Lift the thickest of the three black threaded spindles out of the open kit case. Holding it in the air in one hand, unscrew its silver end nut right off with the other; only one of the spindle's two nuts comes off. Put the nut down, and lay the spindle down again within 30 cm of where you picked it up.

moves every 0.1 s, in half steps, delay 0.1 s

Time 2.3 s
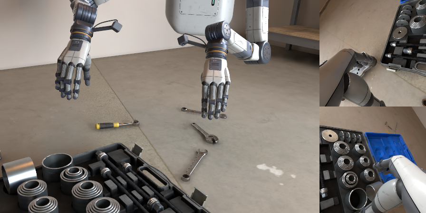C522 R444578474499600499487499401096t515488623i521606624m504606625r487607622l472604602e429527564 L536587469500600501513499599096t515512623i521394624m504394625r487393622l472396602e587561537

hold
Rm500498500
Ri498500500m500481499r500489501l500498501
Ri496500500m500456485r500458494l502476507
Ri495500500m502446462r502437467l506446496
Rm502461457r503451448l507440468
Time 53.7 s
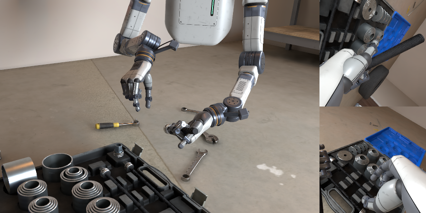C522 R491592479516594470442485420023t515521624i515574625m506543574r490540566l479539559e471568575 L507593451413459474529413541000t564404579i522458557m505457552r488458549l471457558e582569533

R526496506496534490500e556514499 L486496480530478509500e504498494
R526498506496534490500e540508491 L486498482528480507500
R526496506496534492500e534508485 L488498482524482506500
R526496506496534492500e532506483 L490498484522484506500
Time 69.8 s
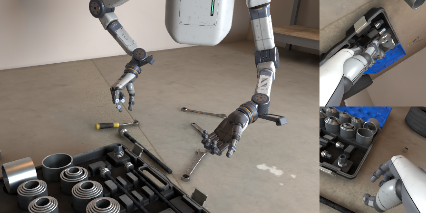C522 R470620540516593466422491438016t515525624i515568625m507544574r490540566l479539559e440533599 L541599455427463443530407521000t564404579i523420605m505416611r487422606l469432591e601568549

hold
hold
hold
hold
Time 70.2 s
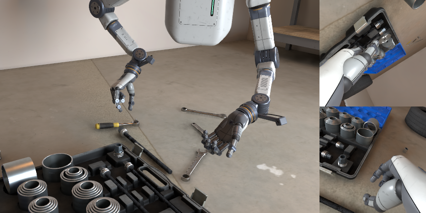C522 R470620540516593466422491438016t515525624i515568625m507544574r490540566l479539559e440533599 L541599455427463443530407521000t564404579i523420605m505416611r487422606l469432591e601568549

hold
hold
hold
hold
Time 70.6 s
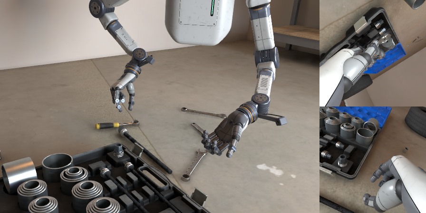C522 R470620540516593466422491438016t515525624i515568625m507544574r490540566l479539559e440533599 L541599455427463443530407521000t564404579i523420605m505416611r487422606l469432591e601568549

done
